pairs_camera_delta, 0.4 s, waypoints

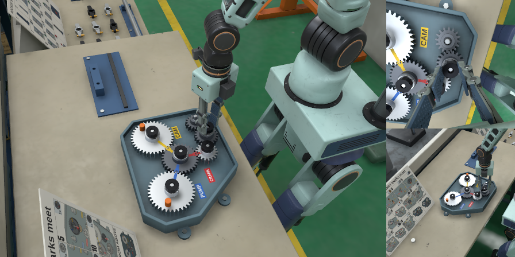R 39 -16 980, -7 65 76, 71 -50 49, 31. Base. Camera 828, 7 -65 -75

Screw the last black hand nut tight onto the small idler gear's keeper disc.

position x=+0 y=+0 z=+0 rotation rx=-0.1 ry=-0.1 rz=+0.0 grip=+15
